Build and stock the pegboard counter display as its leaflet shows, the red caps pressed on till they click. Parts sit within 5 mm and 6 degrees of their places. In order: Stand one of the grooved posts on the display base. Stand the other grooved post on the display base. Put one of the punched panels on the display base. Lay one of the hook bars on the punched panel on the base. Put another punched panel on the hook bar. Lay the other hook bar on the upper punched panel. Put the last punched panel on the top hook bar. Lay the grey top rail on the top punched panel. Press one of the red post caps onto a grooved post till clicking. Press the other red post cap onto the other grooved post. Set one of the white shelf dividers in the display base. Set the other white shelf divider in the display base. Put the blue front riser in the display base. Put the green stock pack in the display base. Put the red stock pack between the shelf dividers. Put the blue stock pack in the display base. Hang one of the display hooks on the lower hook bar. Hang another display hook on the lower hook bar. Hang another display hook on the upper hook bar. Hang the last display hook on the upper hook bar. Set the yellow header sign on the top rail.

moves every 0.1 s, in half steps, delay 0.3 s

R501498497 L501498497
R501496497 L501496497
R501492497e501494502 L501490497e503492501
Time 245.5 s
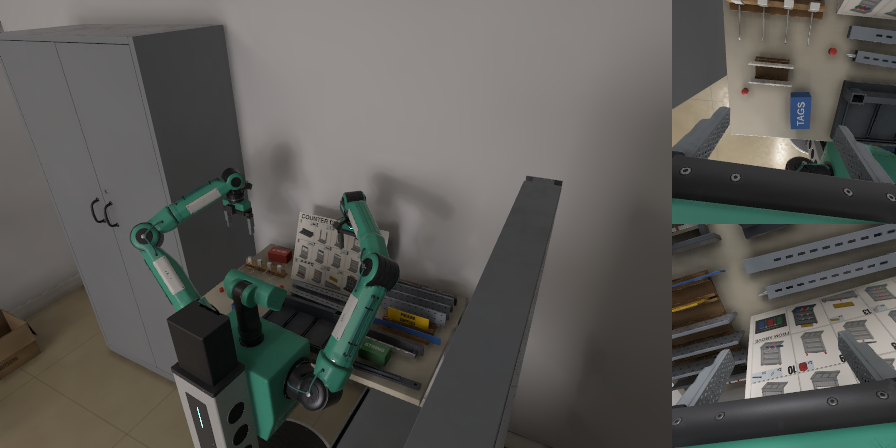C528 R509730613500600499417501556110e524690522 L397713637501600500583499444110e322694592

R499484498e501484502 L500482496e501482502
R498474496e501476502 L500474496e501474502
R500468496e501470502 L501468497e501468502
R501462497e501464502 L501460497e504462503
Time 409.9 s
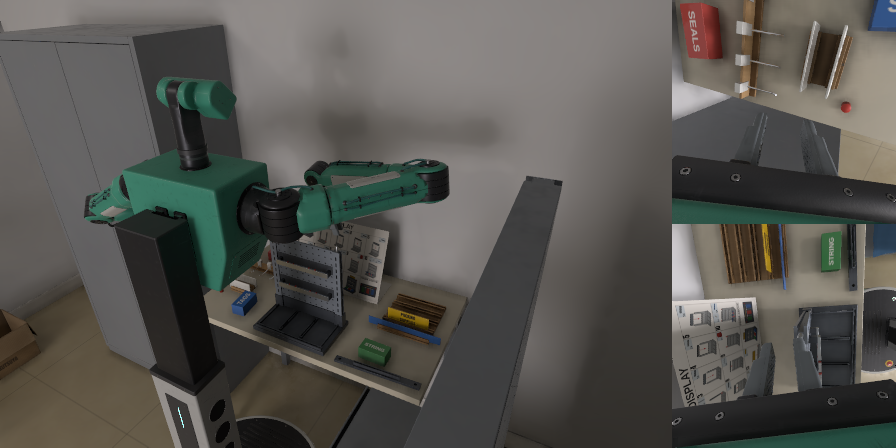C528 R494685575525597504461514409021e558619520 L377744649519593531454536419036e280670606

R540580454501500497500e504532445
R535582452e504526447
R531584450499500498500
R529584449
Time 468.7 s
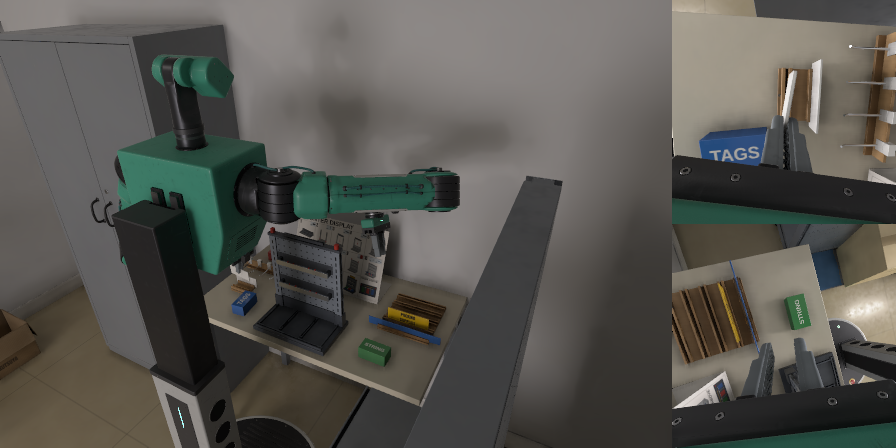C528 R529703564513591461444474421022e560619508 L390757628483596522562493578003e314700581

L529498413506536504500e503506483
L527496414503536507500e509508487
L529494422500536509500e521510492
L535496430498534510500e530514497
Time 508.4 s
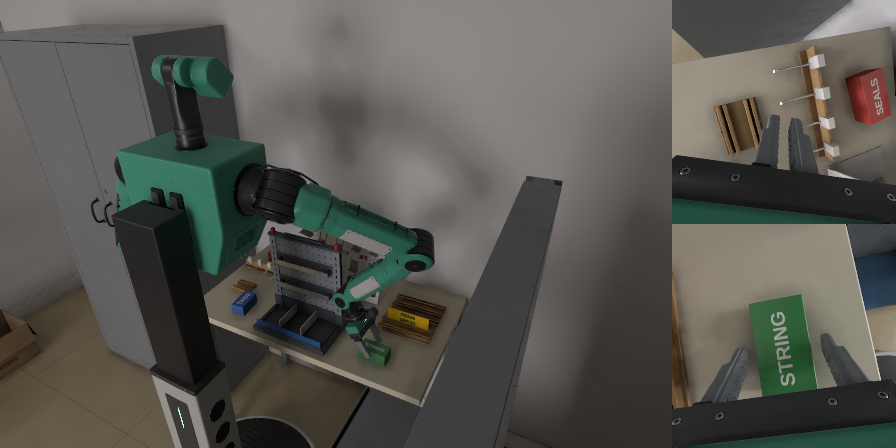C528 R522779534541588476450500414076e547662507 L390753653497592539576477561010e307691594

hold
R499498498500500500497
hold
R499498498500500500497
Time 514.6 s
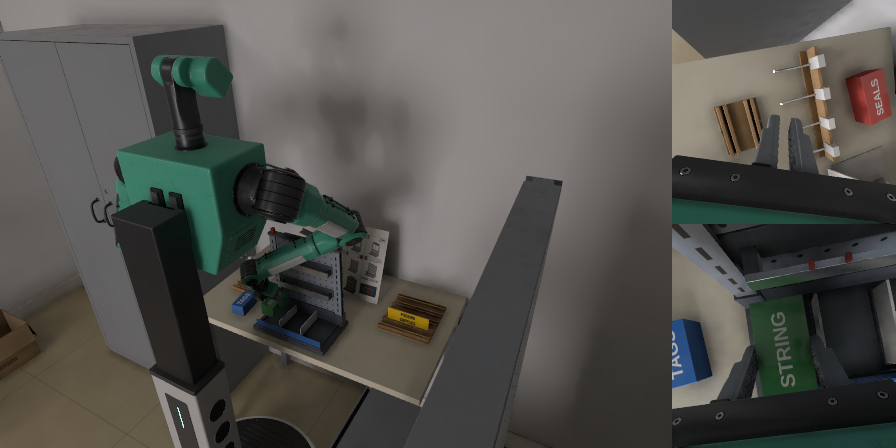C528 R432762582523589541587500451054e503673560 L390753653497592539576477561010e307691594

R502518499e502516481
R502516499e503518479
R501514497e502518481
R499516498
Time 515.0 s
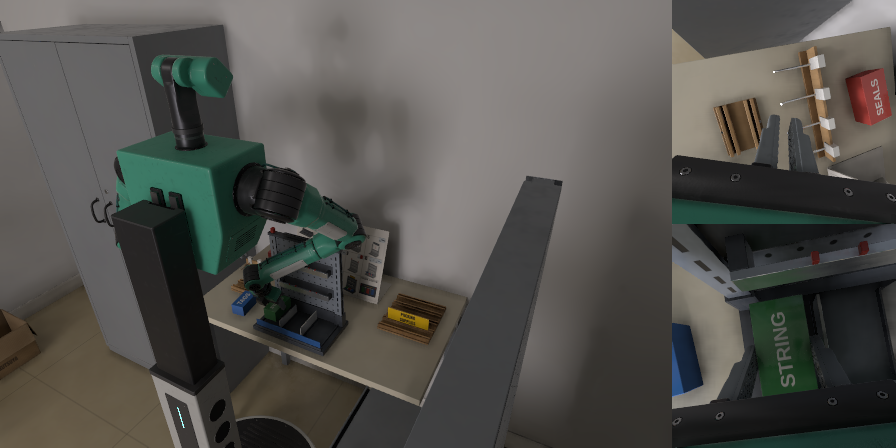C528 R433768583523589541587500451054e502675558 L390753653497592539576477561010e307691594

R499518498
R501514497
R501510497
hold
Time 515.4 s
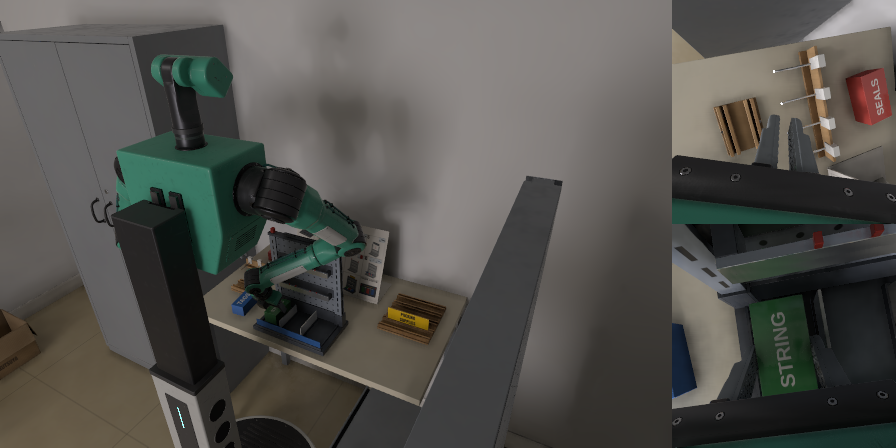C528 R433772583523589541587500451054e502679555 L390753653497592539576477561010e307691594

hold
R499500498501500502505 L503498501501504502540
L509498505499512503540
L520494508495520504540
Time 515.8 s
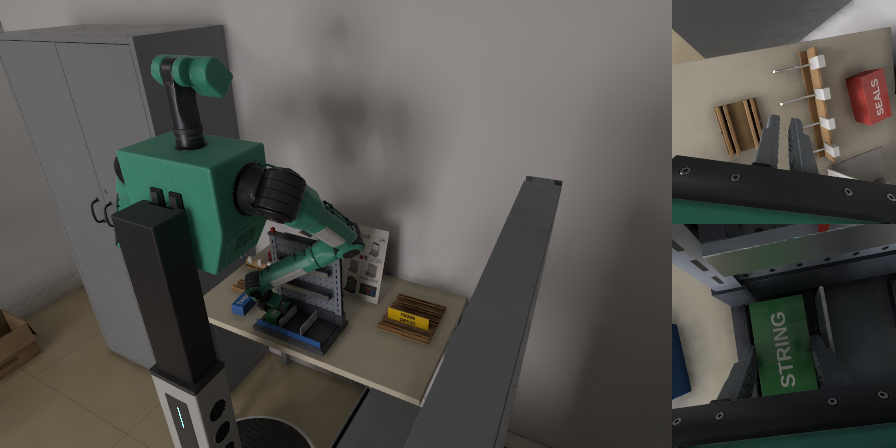C528 R433775583523589541587500451054e501680554 L390753653497592539576477561010e307691594

R501496497500500500500 L531490509489526505538
R501482497 L545484505482526504500
R501464497 L554476501475524503500
R503446496 L556472497470520503500
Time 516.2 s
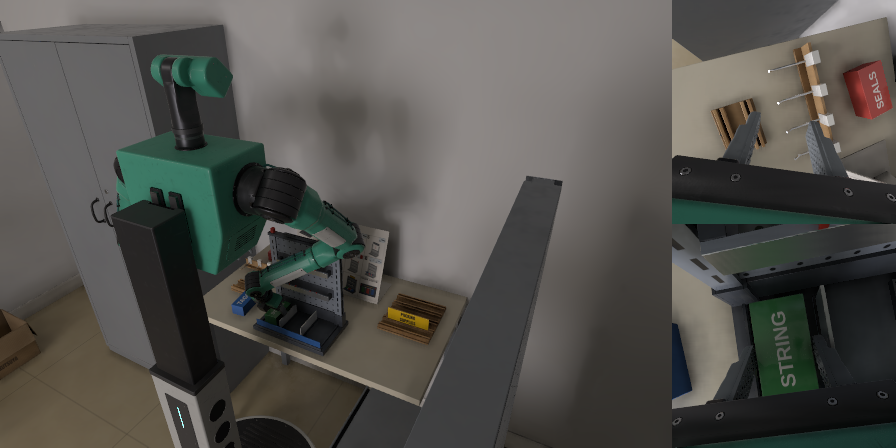C528 R433775583522589541587501451059e501680554 L392753654499593538581479554056e308690597

R504428494500502500500 L558470496468518502500
R509412491499504503500 L559470494466516503500
R514400487 L559468494466514503500e572492543
R518394482497504504500 L558470492467514500500e573490541
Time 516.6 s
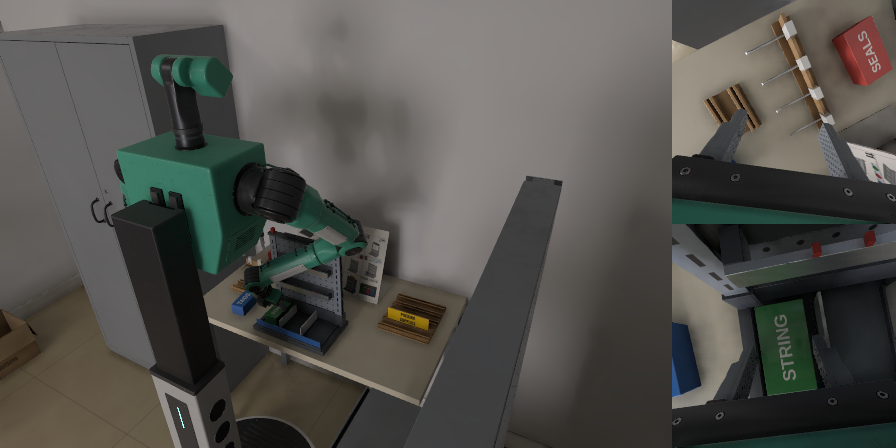C528 R433768583522589541587501451059e504678555 L403749656502598521590490541076e318690605

R522394481497504504500 L556472493467516500500
R527396478497504504500 L557474495469516499500
R532398478497504504500 L556476497470518497500
R536398478495506504500e550444498 L551482500472522493500
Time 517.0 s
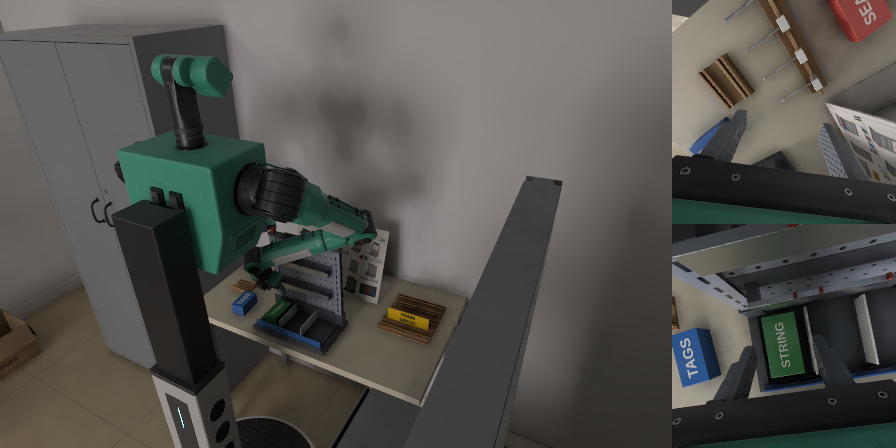C528 R436747581521590539586502449059e512669557 L416743655501600495595500531076e333689614

R540400481495508504500 L545488505477526489500
R544404486495510504500 L537496509482528486500
R550406489494512505500 L532502511488528484500
R557408495495514507500 L524506513493528481500
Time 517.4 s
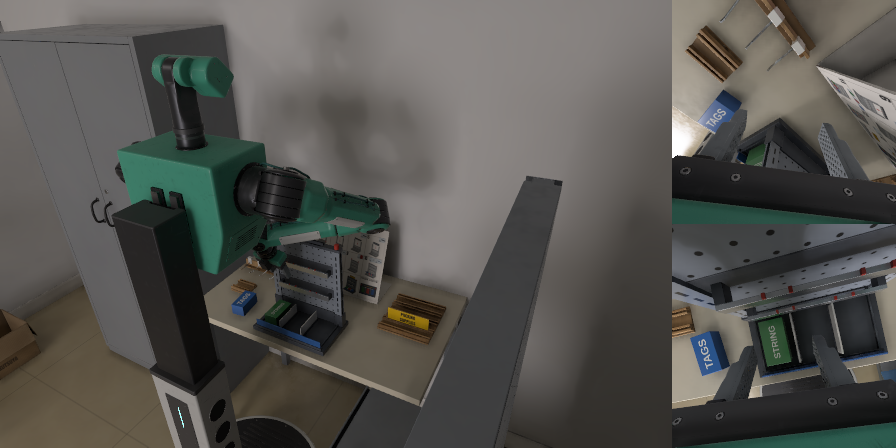C528 R442724577519591536584504446059e523658556 L428738655501596472599504516076e348686620

R563412501495516507500 L517510516497528479500
R568420512495520507500 L509512518500530478500
R573430523495524507500 L505514520503530479500
R580442533495528507500 L501514521505528478500
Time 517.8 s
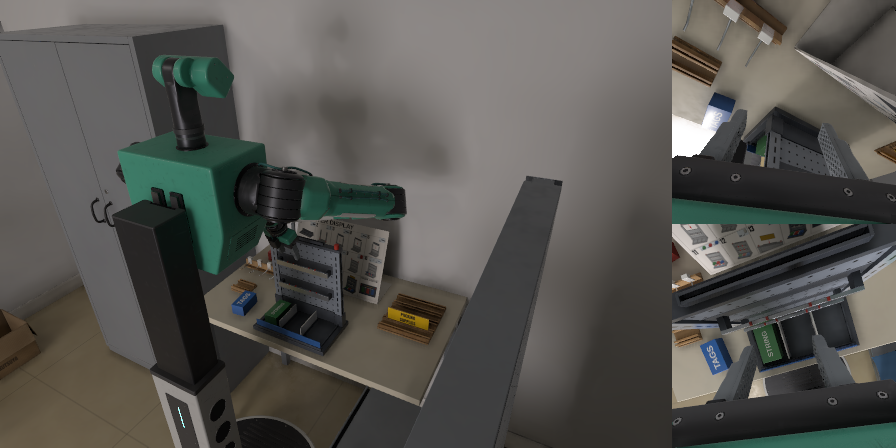C528 R453704575518593531579505439059e536646551 L435739657505592461600492495076e357683623

R584454537495532507500 L499514521509528478500
R586468541495534509500 L494514520510528480500
R584482542497536508500 L492514521510528480500
R580500537497536508500 L491512522512528479500
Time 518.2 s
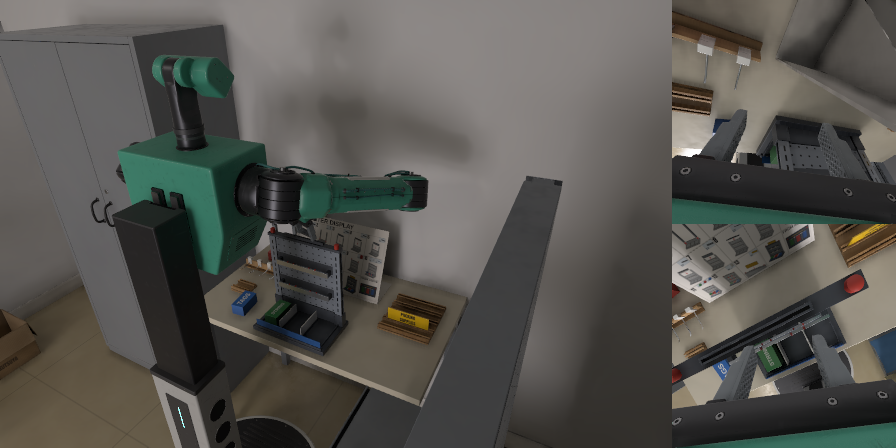C528 R470688580517596524567506426059e548632538 L437742662511591461593476472076e359682625

R575514531496536506500 L490514520515528480500
R569530524498536505500 L488514521516528481500
R564542518498536505500 L486512522515528484500
R562556508498536505500 L486510522515528484500
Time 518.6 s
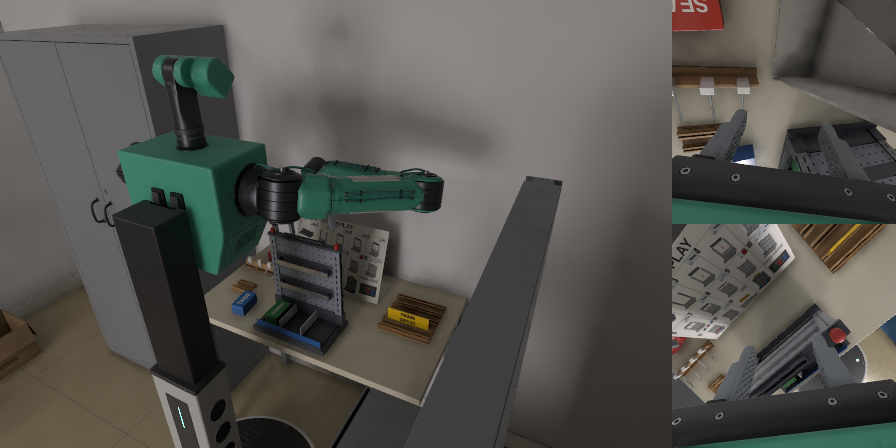C528 R489685589516597516544507411059e555628526 L436746667518592465580466451076e356681625

R557568499500538504500e505520469 L485510520516528483500
R555578489503538505500 L484512521517528485500
R550586480503536505500 L484512521518528487500
R547592473500534504500 L484510521518530487500
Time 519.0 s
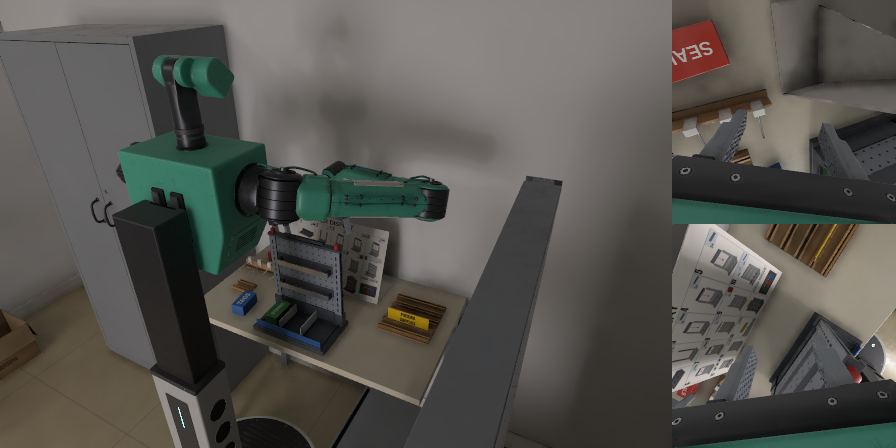C528 R503694593515598509518506402059e556631518 L434749672523593471563463431076e353681625

R543592470502534504500 L484510521519530489500
R543592468503534505500 L482510522520528490500
R541590465503532505500 L480510523520528490500
R543586464503534505500 L480510523520530490500
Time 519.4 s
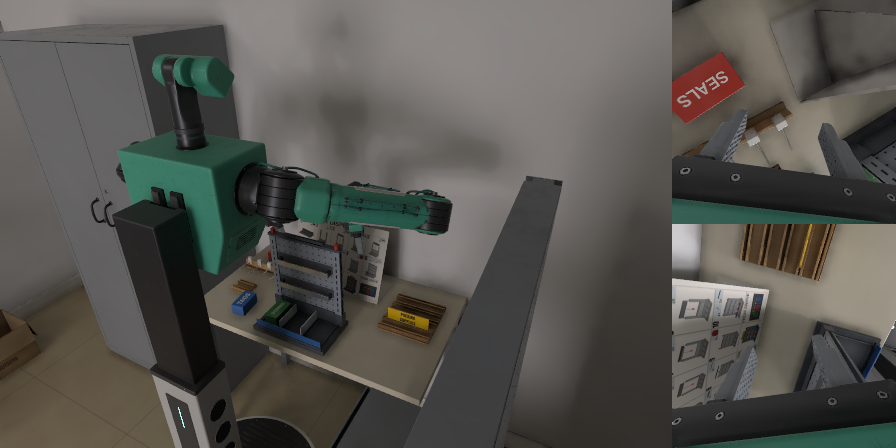C528 R514710591513599506493507401059e557638510 L431751677527594477545467417076e349681625

R544582463503534505500e496520473 L482510522519530493500
R548566466502534508500 L482510522520530495500
R547546473502530508500 L480510523521530497500
R538524482501522506500 L477512522521530497500
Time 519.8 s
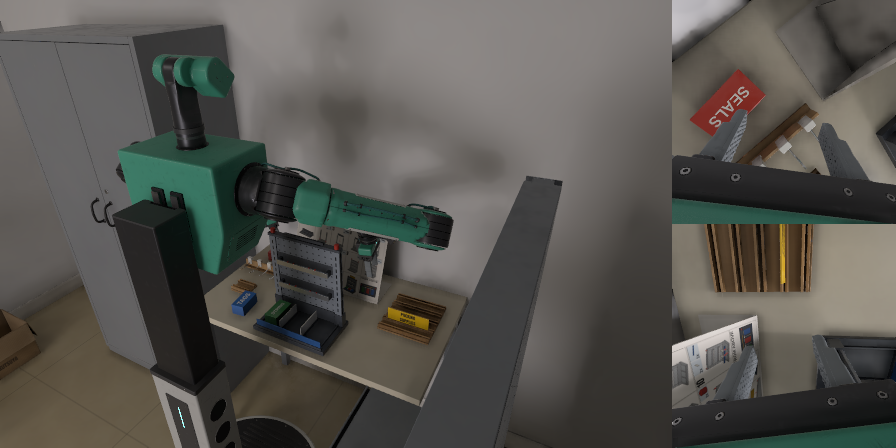C528 R525733583510599504464507407059e556644501 L427755683531594486519480404076e346681625

R525506492500516504500 L479514521521530497500
R512496497 L480514523521530499500
L480514523522528500500
R499498498 L482516522521526501500
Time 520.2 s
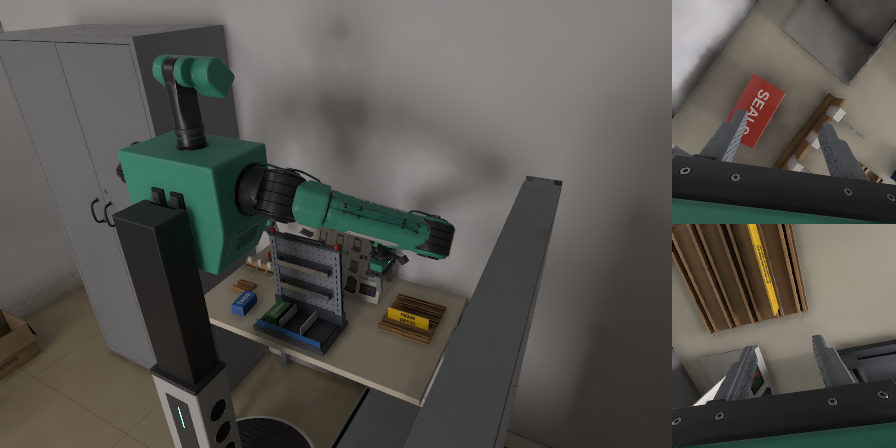C528 R535745577505600503444505417059e556646496 L423757688531595494496495400076e344680626

L484518519519524502500
L489516514514520502500
L495516507507512501500
L496508502503506501500
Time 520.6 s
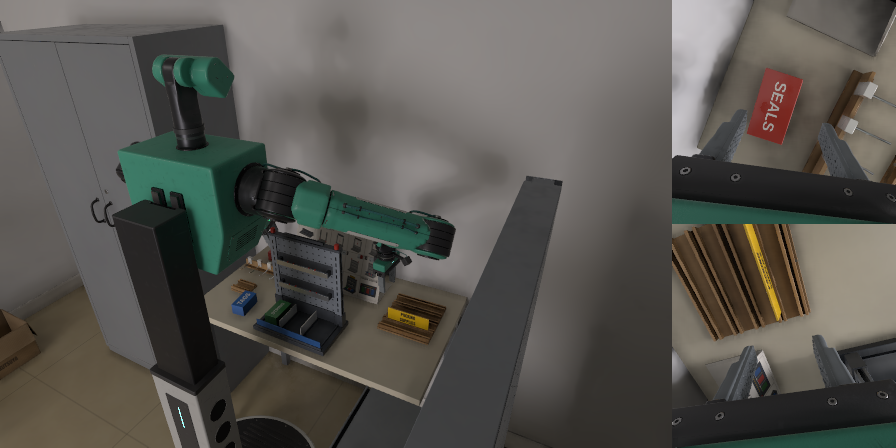C528 R537745577504600503441505419059e556646495 L419761693531595502474510404076e342680626

hold
L497498499
hold
hold
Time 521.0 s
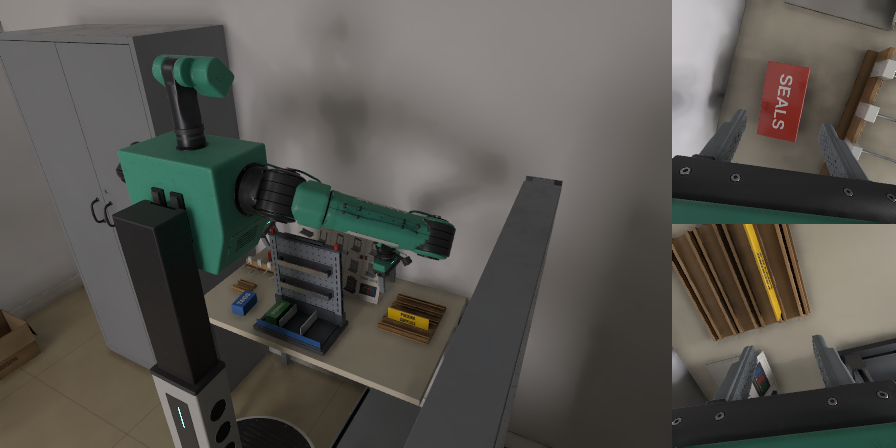C528 R537745577504600503441505419059e556646495 L418765696530595505464516408076e344680626

hold
L506510499501500497500
L514522502
L519530502501500497500
L516534501501500497500
L512534501
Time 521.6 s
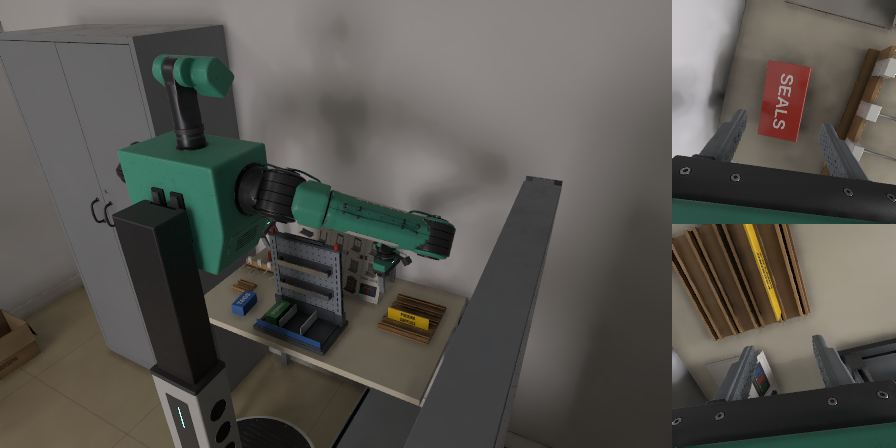C528 R537745577504600503441505419059e556646495 L417765696530595506464517408076e345680626

L507526501500500500497
L504520500
L504516498502500499497
L502508499
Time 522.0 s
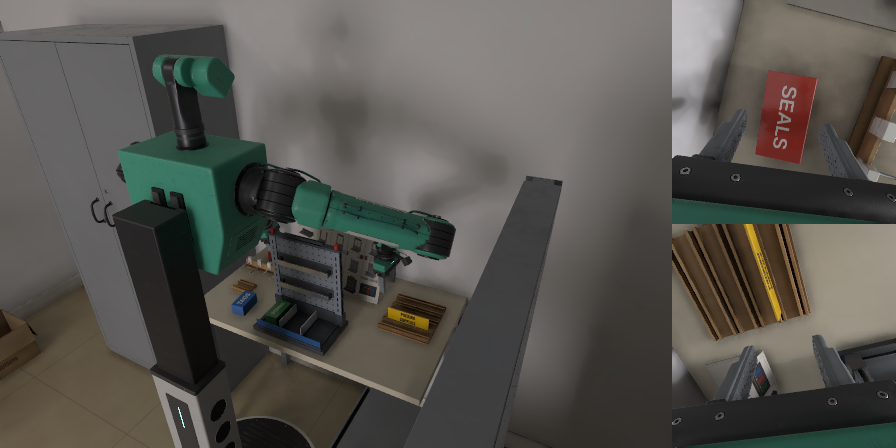C528 R537745577504600503441505419059e556646495 L422774697532595506464518408076e354681625

L499502498500500500497
hold
L498498496500500500497
hold
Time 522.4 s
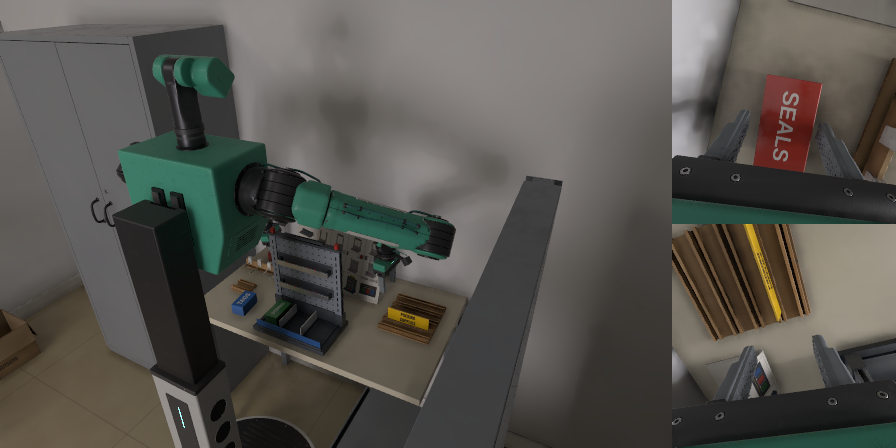C528 R537745577504600503441505419059e556646495 L423778697532594506464518408070e359681625

L496496497500500500497
hold
L496498497500500500497
hold
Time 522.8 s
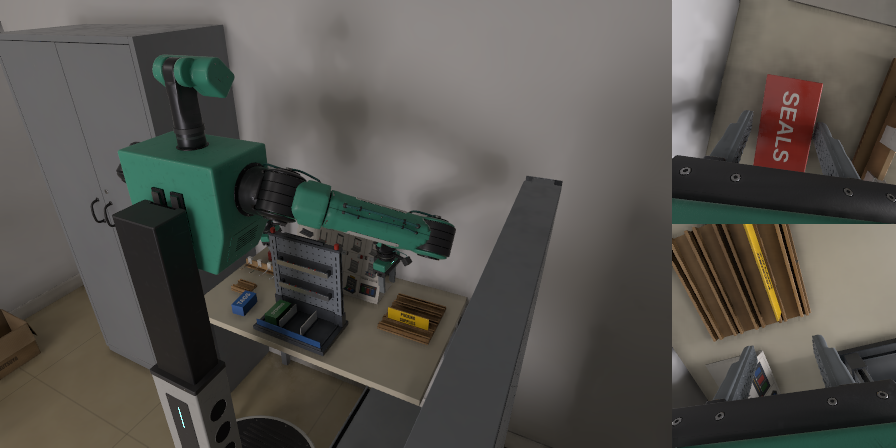C528 R537745577504600503441505419059e556646495 L423778697532595506464518408064e360681625

L499498498500500500497
L499496498
L499496498500500500497
hold
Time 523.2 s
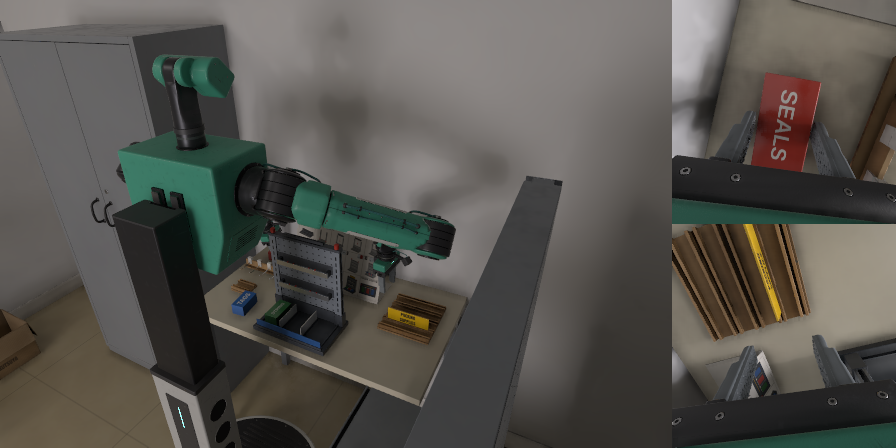C528 R537745577504600503441505419059e556646495 L423778697532595506464518408058e360681625

L498494496
L498484496
L496472497
L495468498
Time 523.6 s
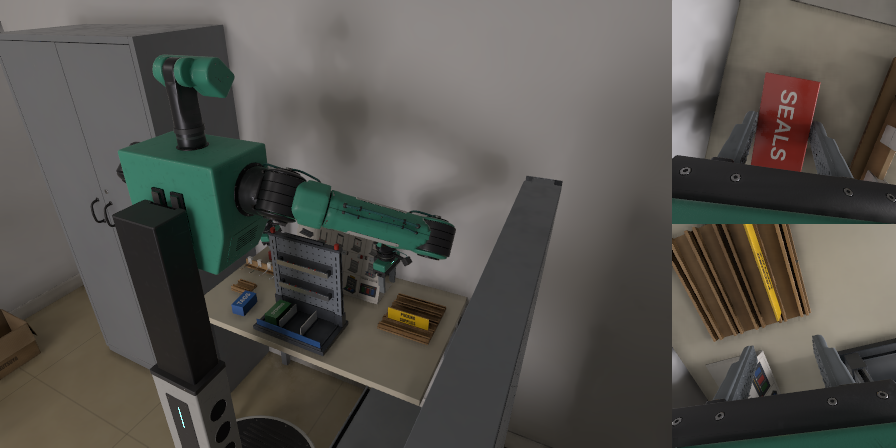C528 R537745577504600503441505419059e556646495 L423778697532595506464517408055e360681625

L496470497e482492509
L499480498e493492508
Le504494505
hold
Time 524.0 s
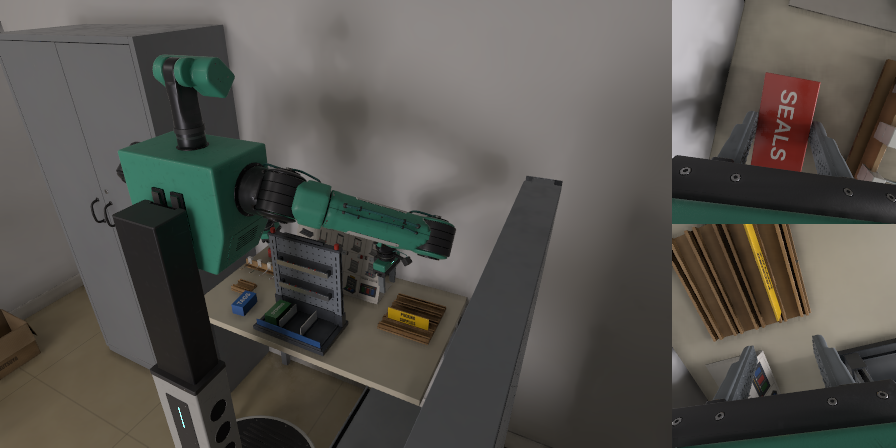C528 R537745577504600503441505419059e556646495 L423774697532595506464518408055e355681625

hold
hold
hold
L496496497
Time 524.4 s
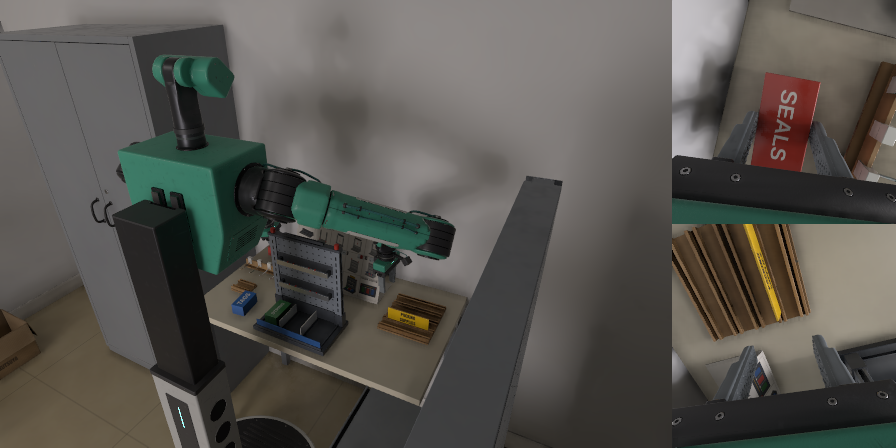C528 R537745577504600503441505419059e556646495 L423771697532595506464517408055e353680626

hold
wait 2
L499480498500498500500
L499462498
L500448496502496499500
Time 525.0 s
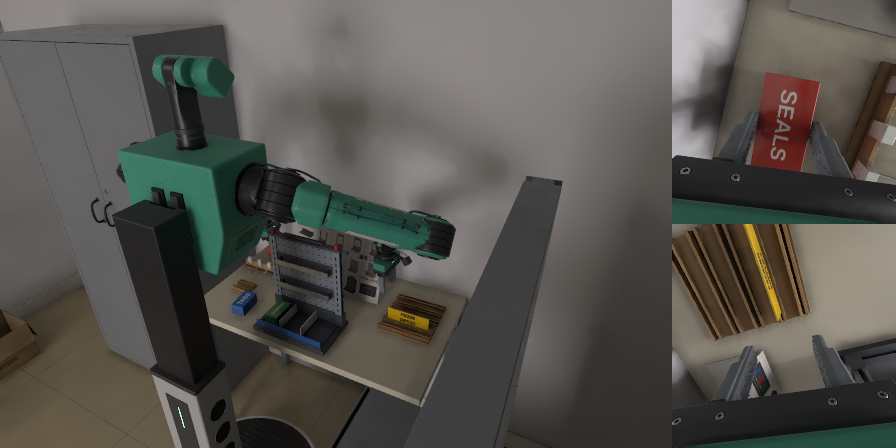C528 R537745577504600503441505419059e556646495 L423771697532595506464517408055e353680626

L506446488504492500500
L507466472505490502500
L508488452507486501500
L502494426507482501500
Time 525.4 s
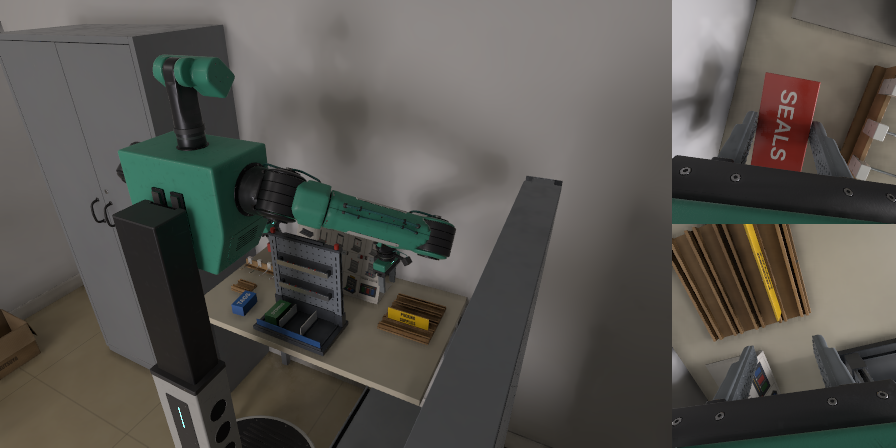C528 R537745577504600503441505419059e556646495 L423764696532595507466518408055e348679627

L495490407507482501500
L487480400504482500500
L483468400504482498500
L482458402504482498500
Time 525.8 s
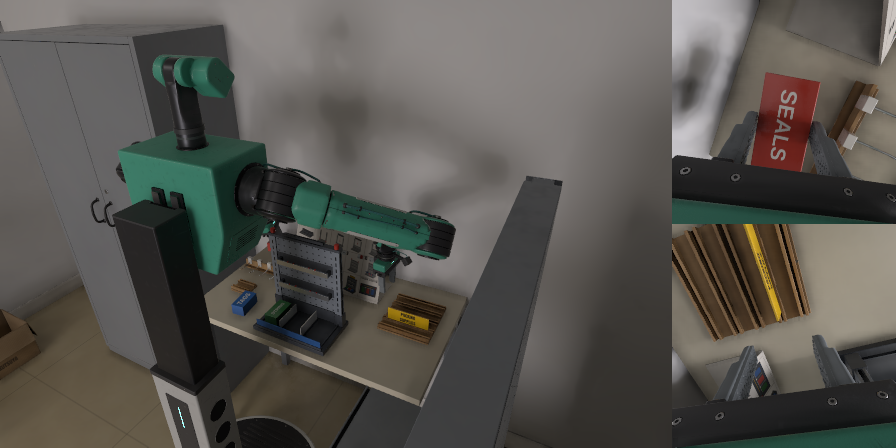C528 R537745577504600503441505419059e556646495 L425760687529594515476522406055e337682623

L480456403502482499500
L481454405500484500500
L481452405500484500500
L481450405499484498500
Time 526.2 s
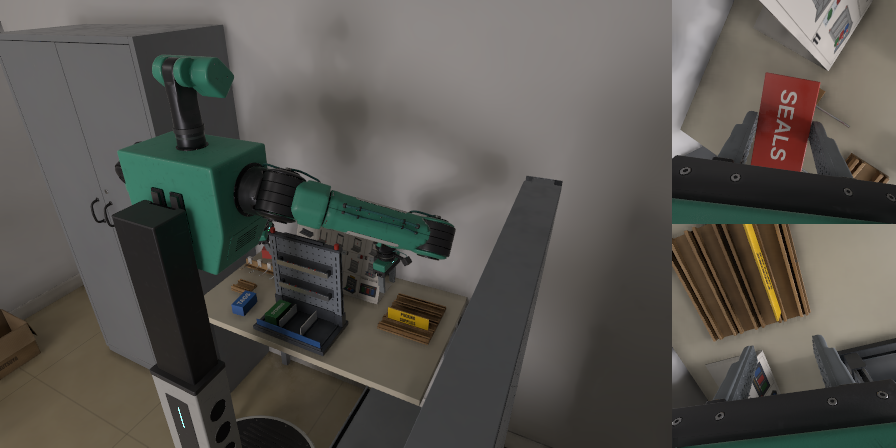C528 R537745576504600503441505419059e556646495 L422753665527594522489526404055e323685615

L483450404501482497500
L485452405502482499500
L487452404500482500500
L489454403499480498500
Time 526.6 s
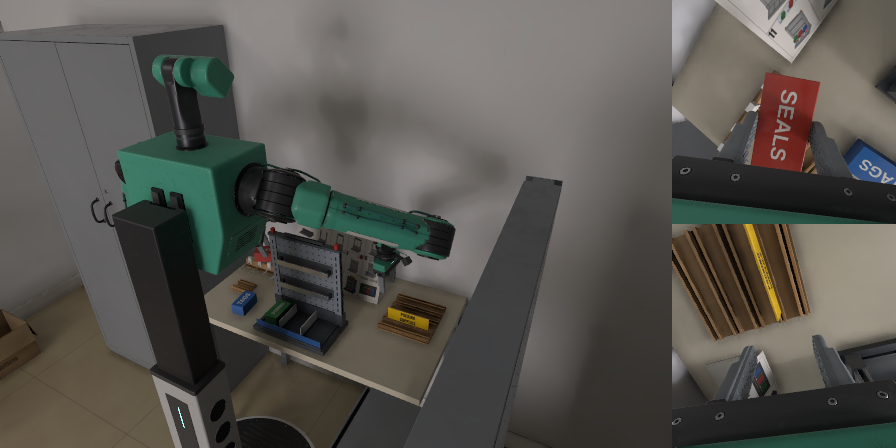C528 R537745577504600503441505419059e556646495 L417743644525593526501526404055e313687607

L491456402499478498500
L494460401499478498500
L500464398499476498500
L508470396499472498500
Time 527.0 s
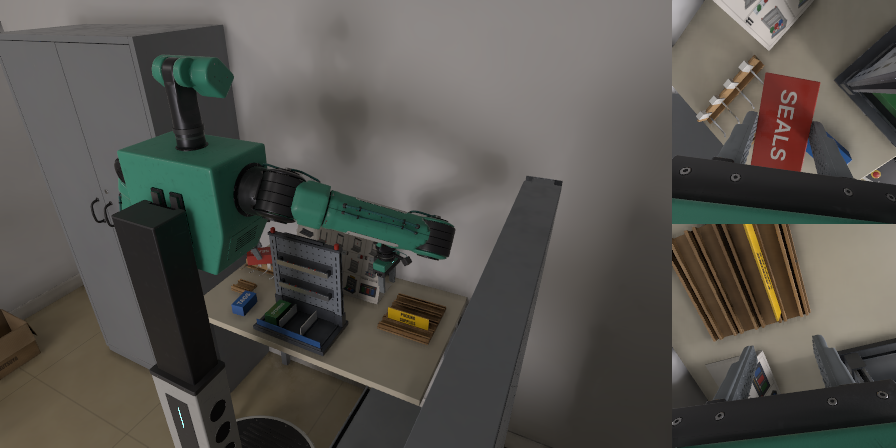C528 R537745576504600503441505419059e556646495 L415733626522593530514527405055e310690599

L517478397499470498500
L528494402496468497500
L540510408496466497500
L551528418496464497500e576536423
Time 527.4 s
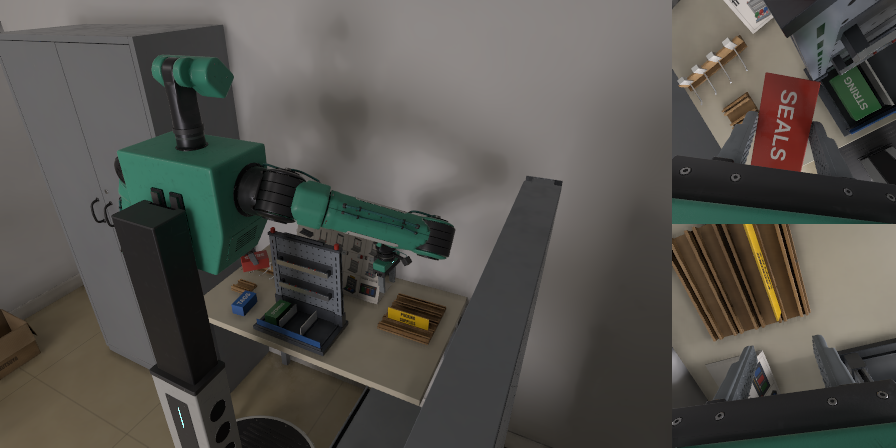C528 R537745577504600503441505419059e556646495 L415724601517593533534526410055e316699587

L560542431496464497500
L564554445496466497500
L567562455496466497500
L569566464496468497500
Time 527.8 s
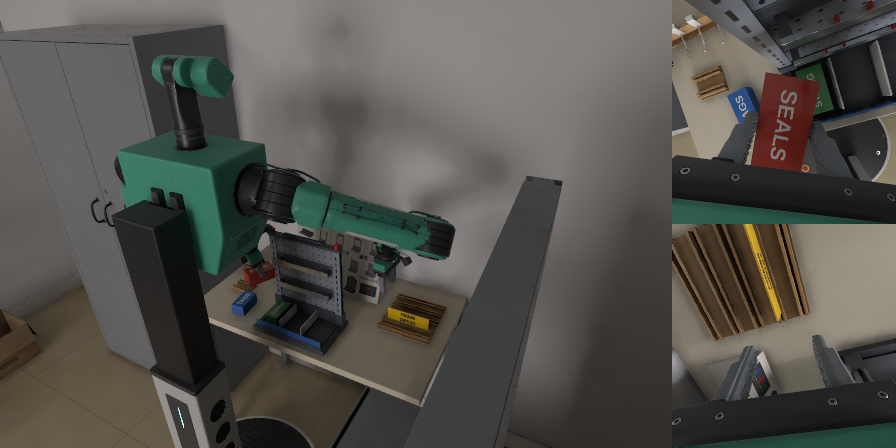C528 R537745576504600503441505419059e556646496 L422725583511593534554523419055e331708569

L569570473496470497500
L565570482496474497500e565500469
L557566490496478497500e559498480
L541552498498484496500e543498488
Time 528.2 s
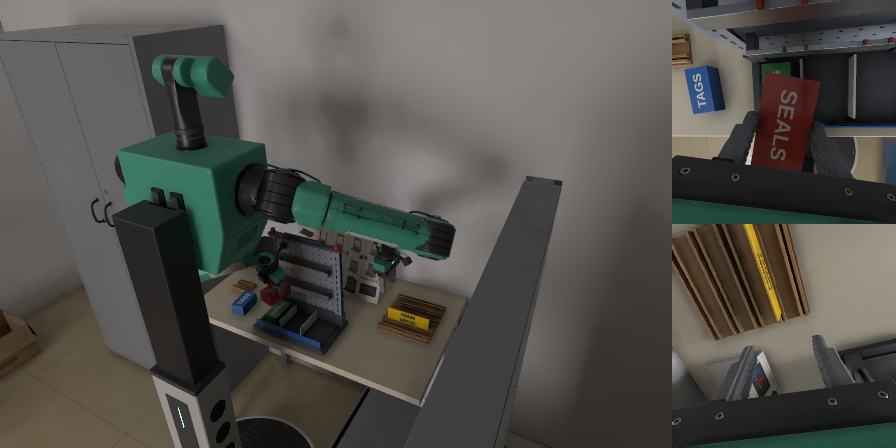C528 R537745576504600503441505419059e556646496 L437738572503594534574521436055e347712555

L523536502499492498500
L506516504499496498500
hold
L497498499
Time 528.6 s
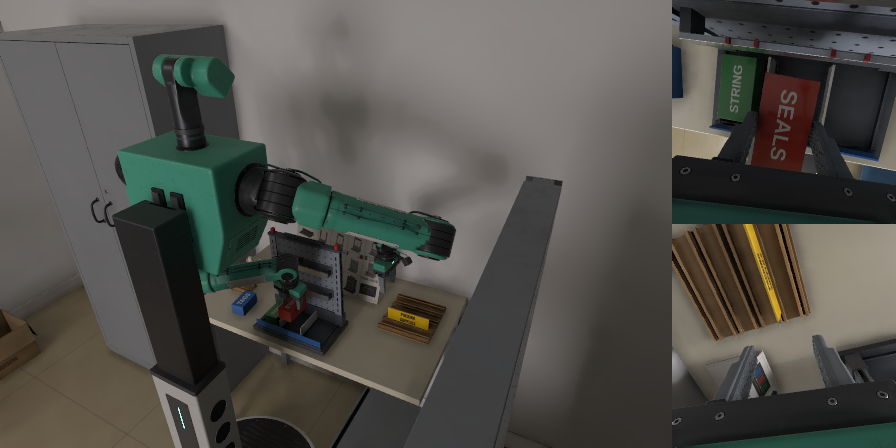C528 R537745576504600503441505419059e556646496 L452754568497595531586518452055e360711549

hold
hold
hold
hold
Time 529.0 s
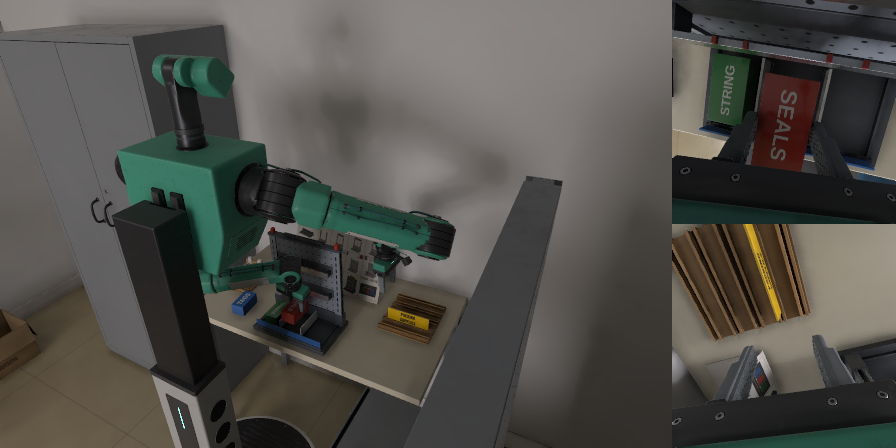C528 R537745577504600503441505419059e556646496 L453757569497595531587518454055e361711548

L498500501
hold
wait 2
L499506507499500498500
L502516517498500496500
